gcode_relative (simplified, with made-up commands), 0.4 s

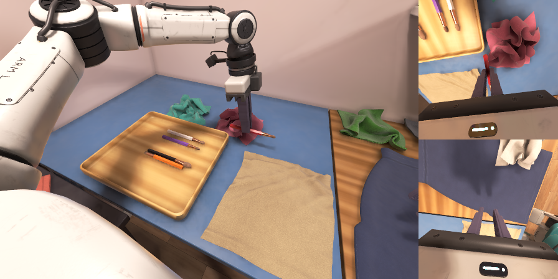R 467 -199 110, 0 0 -100, -99 -12 0, 28. L 556 169 73, 5 -21 -98, 99 12 3, 10. Base. Head 32 42. Camera 141 44 397, 63 39 -67, 53 -85 0

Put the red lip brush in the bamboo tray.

T2 G91 G1 X-47.0 Y57.2 Z1.5 A0.1 B0.2 C0.1 S8.4
